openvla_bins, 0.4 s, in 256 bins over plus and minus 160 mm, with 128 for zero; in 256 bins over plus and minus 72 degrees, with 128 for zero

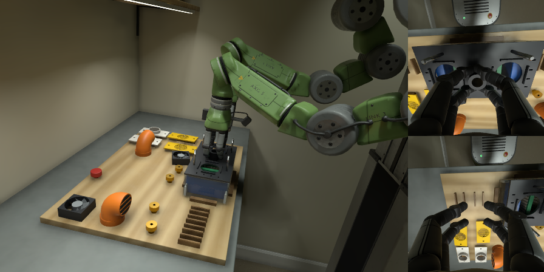R 74 -41 983, -10 92 38, -20 36 -91, 29, tips 18 -22 146, 18 23 147, -18 23 147, -18 -23 146. L 31 54 823, -11 90 41, -27 37 -89, 0, tips 22 2 144, 18 -7 146, -18 -1 145, -18 8 146. Base. Camera 473, 10 -92 -39

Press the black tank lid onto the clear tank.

129 128 128 128 128 128 58 128 128 128 128 128 128 128 128 128 128 128 128 128 132 130 128 128 128 0 128 128 128 128 128 128 128 128 128 128 128 128 128 128 128
